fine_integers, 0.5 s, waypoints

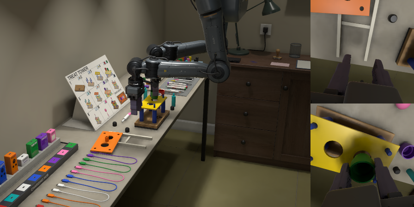R 324 30 150, 0 0 -100, 50 -87 0, 42. L 322 290 151, 0 0 -100, 0 -100 0, 40. Base. Camera -352 2002 926, 30 -88 -37, -95 -32 0
32353,2989,14965,-30340,-8146,1,4239,32245,28997,15141,-31370,51,11,4001,0,0,0

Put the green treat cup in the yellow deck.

32337,2978,12354,-30377,-8181,-55,4097,32252,28993,15143,-31390,-81,1,4001,0,-15,-3
